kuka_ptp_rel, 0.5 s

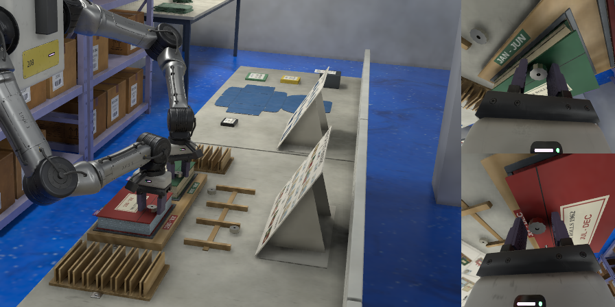R joints 31 12 -64 93 33 -97 158, 402 1 83, 0 0 -100, -100 8 0, 45. L joints 66 51 -111 106 61 -58 -164, 400 273 84, -1 0 -100, -78 -63 0, 37. Torso joints 499. Base. Camera 918 -1672 862, -17 93 -33, 98 20 6

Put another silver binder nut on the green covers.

R: PTP_REL {A1 0.70, A2 0.27, A3 -0.24, A4 1.18, A5 0.83, A6 -0.98, A7 -1.68}
L: PTP_REL {A1 0.45, A2 0.65, A3 0.64, A4 1.15, A5 0.37, A6 -1.04, A7 2.43}
L: GRIP(45.4)
